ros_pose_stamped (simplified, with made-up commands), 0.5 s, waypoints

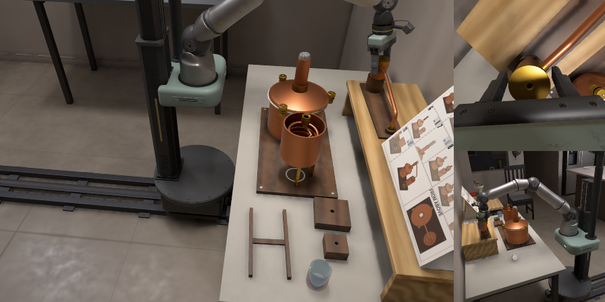R 707 -124 947, 17 -14 -97, -63 -78 0, 71. Base. Camera 282 -1342 1596, -7 74 -67, 100 10 1
pose: {position: {x: 0.7073, y: -0.1236, z: 0.9468}, orientation: {x: 0.937, y: -0.331, z: 0.106, w: 0.039}}
gripper: {position: 0.0709}
base: {forward: 0.0000, left: 0.0000, turn_left: 0.000}

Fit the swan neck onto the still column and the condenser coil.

pose: {position: {x: 0.7080, y: -0.1237, z: 0.9425}, orientation: {x: 0.937, y: -0.331, z: 0.107, w: 0.035}}
gripper: {position: 0.0309}
base: {forward: -0.0002, left: 0.0000, turn_left: 0.000}
